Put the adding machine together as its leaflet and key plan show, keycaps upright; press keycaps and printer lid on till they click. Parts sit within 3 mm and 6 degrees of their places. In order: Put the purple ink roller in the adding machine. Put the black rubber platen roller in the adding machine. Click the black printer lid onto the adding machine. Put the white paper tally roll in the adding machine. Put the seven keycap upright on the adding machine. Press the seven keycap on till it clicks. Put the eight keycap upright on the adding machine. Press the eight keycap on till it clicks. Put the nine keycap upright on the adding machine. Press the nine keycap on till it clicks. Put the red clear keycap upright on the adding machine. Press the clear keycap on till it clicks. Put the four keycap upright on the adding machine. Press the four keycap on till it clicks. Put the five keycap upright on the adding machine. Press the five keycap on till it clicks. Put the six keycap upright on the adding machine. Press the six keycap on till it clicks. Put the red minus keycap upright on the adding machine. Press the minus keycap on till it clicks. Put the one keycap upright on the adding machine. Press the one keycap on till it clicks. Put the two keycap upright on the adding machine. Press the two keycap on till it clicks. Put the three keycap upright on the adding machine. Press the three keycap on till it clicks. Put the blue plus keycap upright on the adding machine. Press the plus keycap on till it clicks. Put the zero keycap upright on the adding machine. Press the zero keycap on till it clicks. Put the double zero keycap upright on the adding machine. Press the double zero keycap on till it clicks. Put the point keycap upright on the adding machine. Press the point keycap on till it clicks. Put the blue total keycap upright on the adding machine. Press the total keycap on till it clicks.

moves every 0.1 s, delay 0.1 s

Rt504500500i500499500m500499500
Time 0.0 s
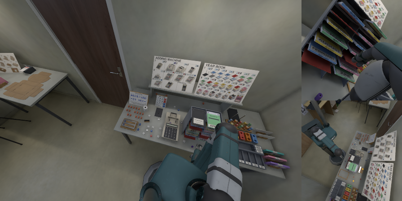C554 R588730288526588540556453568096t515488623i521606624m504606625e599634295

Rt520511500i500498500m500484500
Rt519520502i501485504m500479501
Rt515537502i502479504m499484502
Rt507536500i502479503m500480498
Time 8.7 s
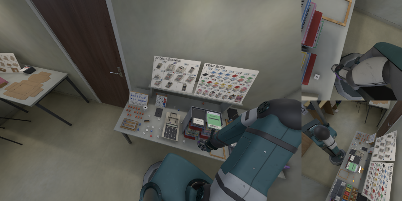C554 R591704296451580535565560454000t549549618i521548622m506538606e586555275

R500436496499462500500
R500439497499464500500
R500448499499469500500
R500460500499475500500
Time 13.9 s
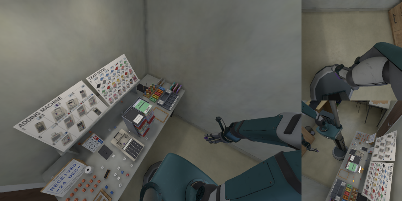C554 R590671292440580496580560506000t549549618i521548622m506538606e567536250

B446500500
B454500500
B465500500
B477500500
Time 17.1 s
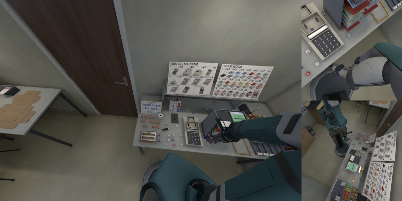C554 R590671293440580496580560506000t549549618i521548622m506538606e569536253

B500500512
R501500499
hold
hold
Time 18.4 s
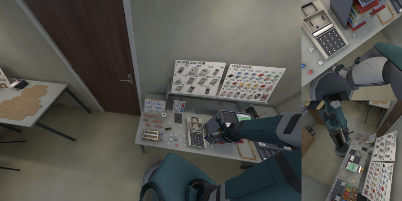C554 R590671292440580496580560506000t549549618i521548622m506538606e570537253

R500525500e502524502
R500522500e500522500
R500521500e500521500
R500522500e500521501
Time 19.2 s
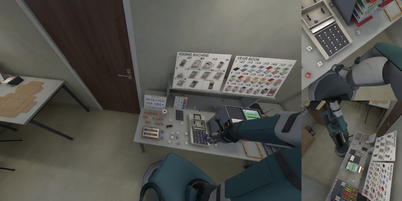C554 R590673292440580496580560506000t549549618i521548622m506538606e571538254

R501522500e500522499
R500522499e500522500
R500521499e500521499
R500521500e499521499
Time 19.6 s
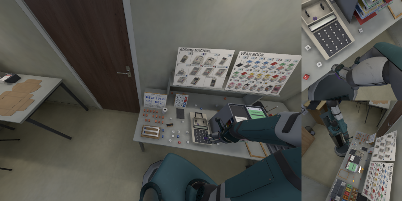C554 R590673292440580496580560506000t549549618i521548622m506538606e570538254

R500522500e500522500
R500522500e500522500
R500522500e500522500
R500522500e500522500
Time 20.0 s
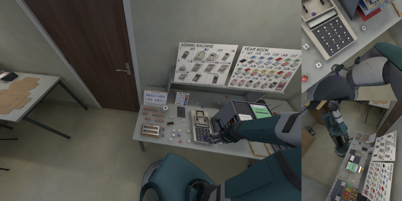C554 R590672292440580496580560506000t549549618i521548622m506538606e570537254

R500521500e500522500
R500521500e500521500
R500519500e499521499
R500516500e497519496
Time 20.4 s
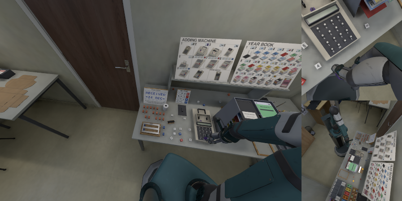C554 R590672292440580496580560506000t549549618i521548622m506538606e570538254

R500510500e496514495
hold
hold
hold
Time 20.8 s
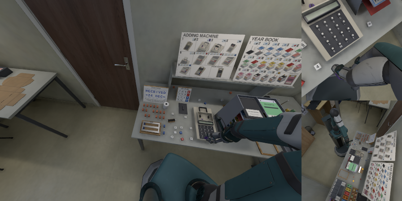C554 R590670292440580496580560506000t549549618i521548622m506538606e569536253

hold
R500501500
R501501501500499500500
R505504509500493500500
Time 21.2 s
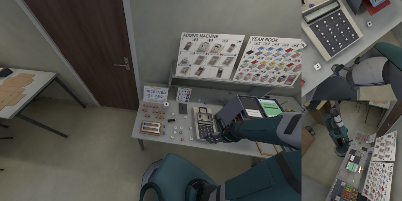C554 R590671292440580496580560506000t549549618i521548622m506538606e569536253

R510507520500486500500
R517511534500477500500
R523514545501470499500
R526515553501467499500
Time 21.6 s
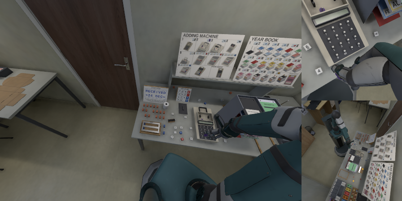C554 R596674302443580481576560525000t549549618i521548622m506538606e576543264

R526514557501466499500
R525514558500466499500
R524516558500466499500
R521519553500468499500
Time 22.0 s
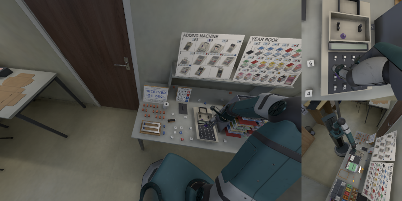C554 R606679321456580459559560554000t549549618i521548622m506538606e582553276

R516521546500470500500
R512521534500475500500
R508519525501481500500
R504516513501489499500
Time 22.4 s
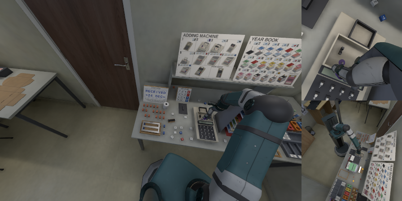C554 R614688340478579443528561574000t549549618i521548622m506538606e587572291

R501513505
R500508500
hold
hold
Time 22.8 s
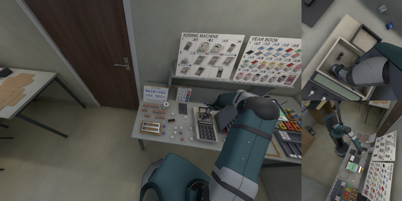C554 R615693343482580442524560576000t549549618i521548622m506538606e587575293

R500499500500500500500
hold
R501501500
R502505502
R502509503
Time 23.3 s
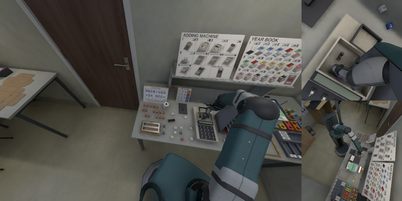C554 R615693343482580443524560576000t549549618i521548622m506538606e588575293

R502511503
R501511501
R500509500
R500506500
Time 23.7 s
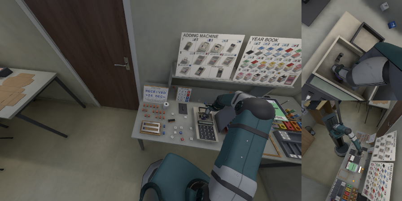C554 R616697344482580442524560576000t549549618i521548622m506538606e589579294

hold
R500501500
R500501500
hold
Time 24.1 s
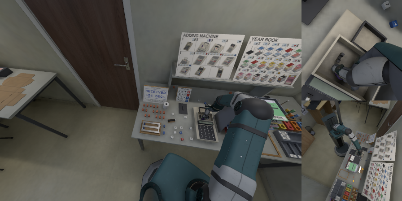C554 R616698344482580443524560576000t549549618i521548622m506537605e589579295

Rt500498501
Rt501497501
hold
hold
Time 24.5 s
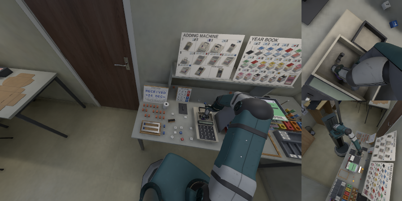C554 R616699344482580443524560576000t550547618i521548622m506537605e589579295

hold
hold
hold
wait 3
Rt503495499
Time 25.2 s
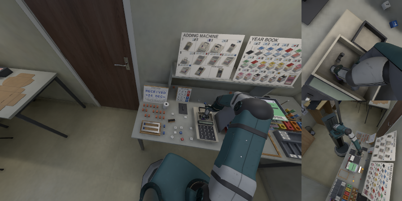C554 R616699344482580443524560576000t550546618i521548622m506537605e589579295

Rt501492500
Rt501494500
Rt505500499
Rt506503498
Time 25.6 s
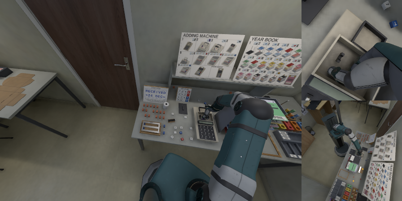C554 R616699344482580443524560576000t552540618i521548622m506537605e589579295

Rt506504497
Rt506503497
R500500500t506502497
Rt506501497
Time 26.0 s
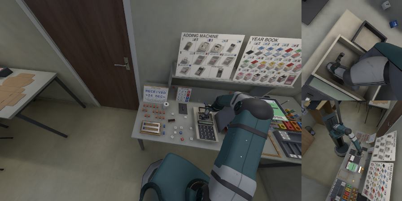C554 R616699344482580443524560576000t560544615i521548622m506537605e589579295

hold
hold
R500496500
R499483500
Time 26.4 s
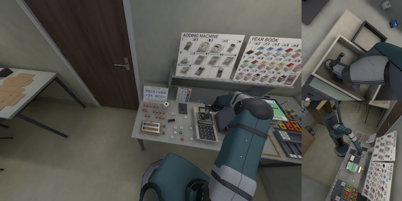C554 R616698344482580443524560576000t565544613i521548622m506538605e589579294

R497473499500505500500
R490474496501518499500
R480482493502531499500
R469491492502537500500
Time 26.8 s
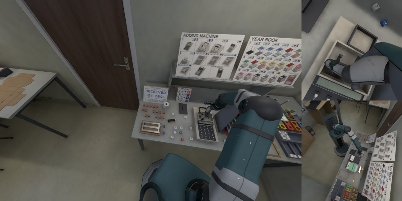C554 R611689343470581450541559570000t565544613i521548622m506538605e585570290

R460497493501538501500
R451503494500538501500
R444507495499538502500
R438509495498537502500
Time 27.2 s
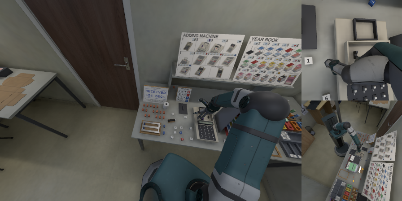C554 R591689341448581473571559539000t565544613i521548622m506538605e576562289

R435510496498536501500
R437511497499532501500
R441511498499525500500
R452509500499516500500
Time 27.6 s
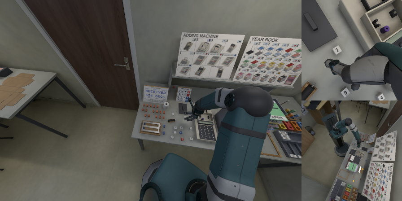C554 R565694341440580497580560503000t565544613i521548622m506538605e563560291

R464507501500508500500
R477505501501504500500
R486503499
R493502499500501500500
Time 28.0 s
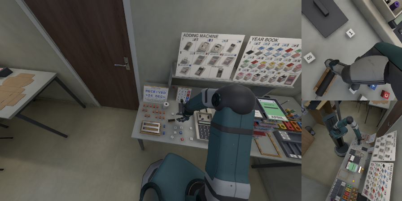C554 R554696342440580502580560497000t565544613i521548622m506538605e557560293

hold
hold
hold
R490507500500497500500
R481516500500495500500
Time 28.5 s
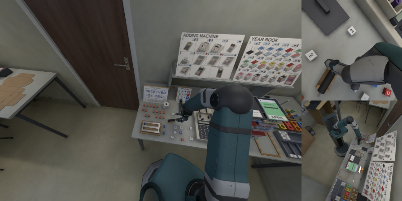C554 R553696342440580503580560497000t565544613i521548622m506538605e556561293

R479523500500495500500
R484525499500496500500
R492521499
R498515500
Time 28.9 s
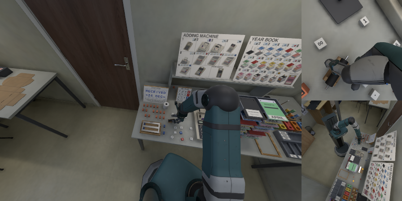C554 R545706341440580498580560502000t565544613i521548622m506538605e552568299

R500508500
hold
hold
hold
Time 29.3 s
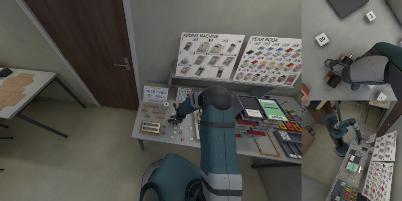C554 R545709341440580498580560502000t565544613i521548622m506538605e552570300

Rt496504500
hold
Rt496504501
Rt496503501
Rt496503501
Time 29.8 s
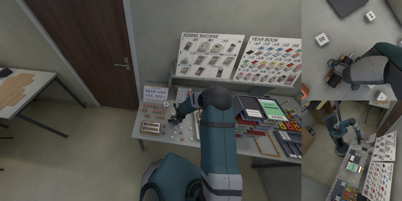C554 R545709341440580498580560502000t561548613i521548622m506538605e552570300

Rt496502501
Rt496501501
Rt496500501
hold
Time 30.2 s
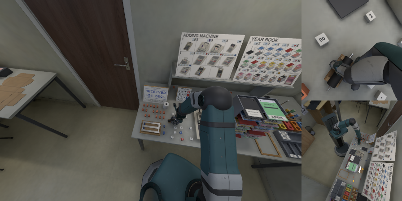C554 R545709341440580498580560502000t555550615i521548622m506538605e552570300

Rt497500501
Rt497500501
Rt497500501
Rt497500501
Rt497500501
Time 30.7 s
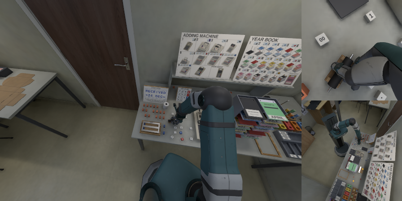C554 R545709341440580498580560502000t552550616i521548622m506538605e552570300

hold
hold
hold
R501498500
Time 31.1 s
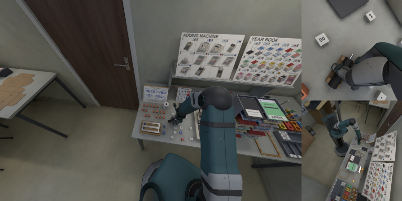C554 R545709341440580498580560502000t551549616i521547621m506538605e552570300

R505488500
R513476500499501500500
R530468501497504500500
R545466503495506501500
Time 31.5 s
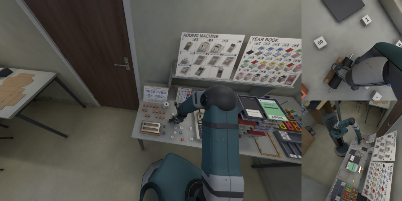C554 R547704341440580498580560501000t551549616i521547621m506538605e553566297

R555469505494507501500
R558473505494508502500
R559477506494508502500
R561480507494508502500
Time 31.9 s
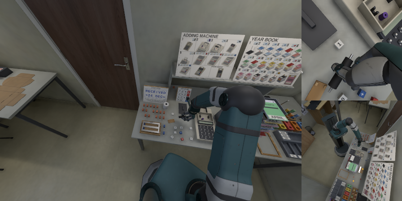C554 R571690343438579499578561487000t551549616i521547621m506538605e568561291

R561483507494508503500
R561487506494507503500
R560494506494506504500
R556503505495506504500
